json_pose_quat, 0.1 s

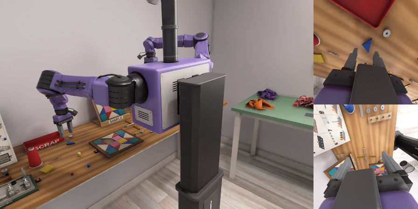R 510 -301 333, 0 0 -100, -100 -1 0, 94. L 611 304 76, -1 0 -100, 32 -95 -1, 48. Base. Camera -496 593 577, 69 -64 -33, -69 -72 -5
{"right": {"position": [0.510, -0.301, 0.333], "rotation": [0.001, 0.710, -0.704, 0.001], "gripper": 0.094}, "left": {"position": [0.611, 0.304, 0.076], "rotation": [0.002, -0.987, -0.162, 0.003], "gripper": 0.048}, "base": [0.000, 0.000, 0.000]}

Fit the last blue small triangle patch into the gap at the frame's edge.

{"left": {"position": [0.612, 0.305, 0.072], "rotation": [0.003, -0.987, -0.161, 0.001]}}
